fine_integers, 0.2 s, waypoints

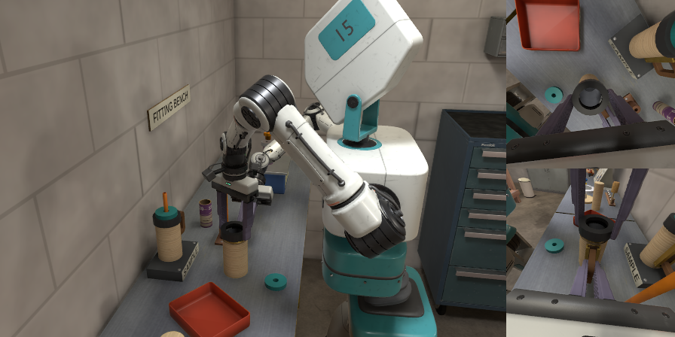R 375 -103 79, 7 82 -57, 100 -9 0, 12. L 382 -33 139, 2 -2 -100, 87 -50 3, 77. Base. Camera 161 956 748, 15 -91 -39, -99 -16 -1
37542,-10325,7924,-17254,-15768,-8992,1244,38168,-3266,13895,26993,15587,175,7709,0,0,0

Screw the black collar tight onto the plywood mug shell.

37541,-10327,7836,-17295,-15793,-8924,0,38101,-3227,13496,27128,15685,25,7326,-17,0,1
